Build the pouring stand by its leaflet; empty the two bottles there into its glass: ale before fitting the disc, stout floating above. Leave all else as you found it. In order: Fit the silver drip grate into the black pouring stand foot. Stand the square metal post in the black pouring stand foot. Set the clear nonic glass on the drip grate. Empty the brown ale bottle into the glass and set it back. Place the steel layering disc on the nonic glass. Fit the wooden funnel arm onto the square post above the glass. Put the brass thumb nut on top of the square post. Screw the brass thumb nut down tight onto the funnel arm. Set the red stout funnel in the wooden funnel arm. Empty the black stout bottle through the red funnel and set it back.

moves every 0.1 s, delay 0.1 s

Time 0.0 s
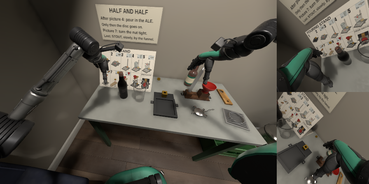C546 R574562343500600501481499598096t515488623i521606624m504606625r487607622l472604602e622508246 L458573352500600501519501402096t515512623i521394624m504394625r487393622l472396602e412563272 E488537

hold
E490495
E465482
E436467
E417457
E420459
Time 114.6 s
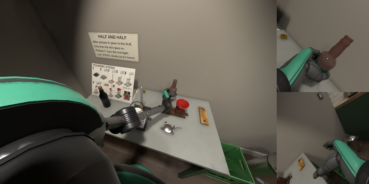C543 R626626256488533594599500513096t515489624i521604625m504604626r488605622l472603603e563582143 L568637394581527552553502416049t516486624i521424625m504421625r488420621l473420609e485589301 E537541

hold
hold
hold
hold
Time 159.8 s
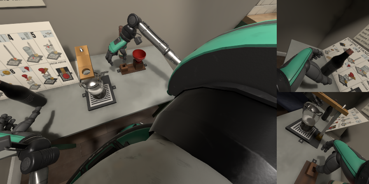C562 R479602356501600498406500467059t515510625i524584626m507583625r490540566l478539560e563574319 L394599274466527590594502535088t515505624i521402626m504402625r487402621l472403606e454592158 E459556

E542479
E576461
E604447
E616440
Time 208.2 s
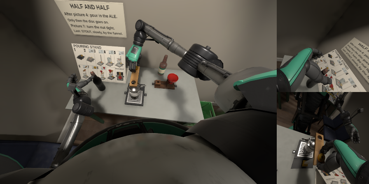C561 R497612360499600504450503413040t515519625i524574626m506574625r490540566l478539559e552559314 L421602332511527596599502488088t515505624i521402626m504402625r487402621l472403606e424595201 E486560

hold
R501500500t500506500i500494500m500495500
R502500500500501500500t500511500m500490500
R502500500500502500500t500505500i500493500m500495500
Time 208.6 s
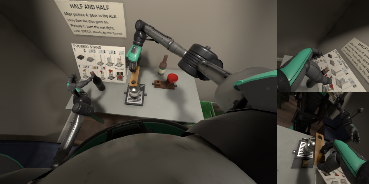C561 R497612360500600504450503414038t515520625i524573626m506573625r490540566l478539559e552559314 L421602332511527596599502488088t515505624i521402626m504402625r487402621l472403606e424595201 E486560

R501500500500503500500t500505500i500494500m500495500
R500500500500507500500t500504499i500497499m500498499
R500500500500514500500t501512497i499495498m500494498r500500497l501500498
R500501500500530501500t502517495i499493498m500493497
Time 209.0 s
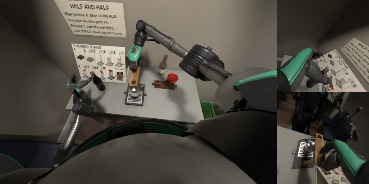C561 R497612360500600504445503416025t515527625i524566626m506566625r490540566l478539559e554560314 L421602332511527596599502488088t515505624i521402626m504402625r487402621l472403606e424595201 E486560

R500500501500546502500i499493498r500500497l501500497
R501500500500554502500t503517495i499491498m500491497r500500497
R500500500500556502500t503518494i498490497m500490496r500500497l500500498
R499500500500556502500t503520494i498489497r500500497l500500498e542513475
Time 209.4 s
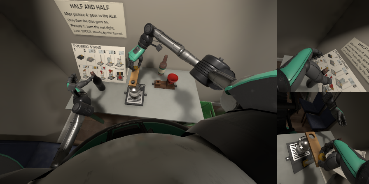C561 R497613361501600504409502458022t515529624i524566625m506566625r490540562l479539556e568567308 L421602332511527596599502488088t515505624i521402626m504402625r487402621l472403606e424595201 E486560

R498500501500556503500t503519494r500500497l500500498
R499500500500556503500i499490497m499491497l500501498
R499500499500555502500t503518494i499491497r500501498l500501498
R499499499501555502500t503517495l500501498
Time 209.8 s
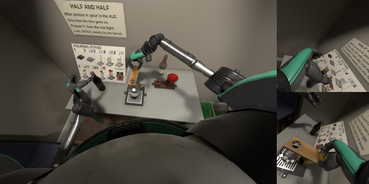C561 R497613361501600503406500534021t514529624i524565625m506565625r491540559l479540554e582572298 L421602332511527596599502488088t515505624i521402626m504402625r487402621l472403606e424595201 E486560

R499499500501556502500t503516495m500492497r499501498l500501498
R498499500501556502500
R498499501500556501500
R499499501500557501500r500502499
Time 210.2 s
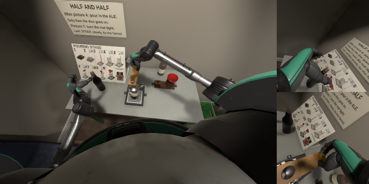C561 R496613361500600503456497590022t514529624i524565625m506566625r490541557l478541551e579579293 L421602332511527596599502488088t515505624i521402626m504402625r487402621l472403606e424595201 E486560

R499499501500557501500
R499499500500556501500
R499498500500552500500
R499498499500534500500
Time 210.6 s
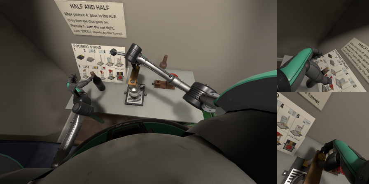C561 R496613361499600502532498595022t514529624i524565625m506565625r490543556l478541551e560586292 L421602332511527596599502488088t515505624i521402626m504402625r487402621l472403606e424595201 E486560

R499499499500515499500
hold
Rt504517495i498491498
hold
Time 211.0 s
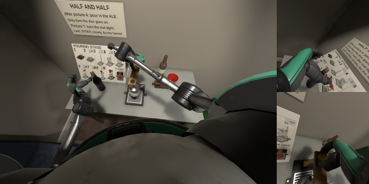C561 R496613361500600503559498580022t515529624i524565625m506565625r490543556l478541551e551586293 L421602332511527596599502488088t515505624i521402626m504402625r487402621l472403606e424595201 E486560

hold
R499498500
Rt503516495
Ri499491497
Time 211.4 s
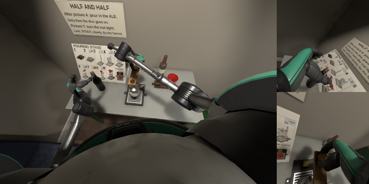C561 R496613361500600503559498581022t516529624i523566626m506565625r490543556l478541551e550586293 L421602332511527596599502488088t515505624i521402626m504402625r487402621l472403606e424595201 E486560

Rt502515496m500493498
hold
hold
R500498500500496500500t501508498i499496499m500496499
